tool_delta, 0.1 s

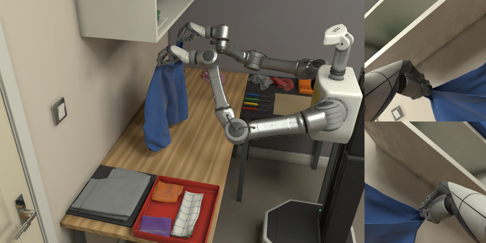R -14 664 1893, -74 64 18, -62 -77 15, 0, tips 18 45 134, 26 53 135, 4 49 133, -11 49 130. L -96 665 1581, -74 65 18, 63 76 -16, 0, tips 18 -46 135, 27 -56 136, 8 -54 135, -11 -51 132. Base. Camera 1195, 0 53 85, 100 0 0

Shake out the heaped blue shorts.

R500500499500500500500t506541475i491474486m502492495r500501501 L500500499500500500500t507454473i491527486m497513493r500500499 B500500500
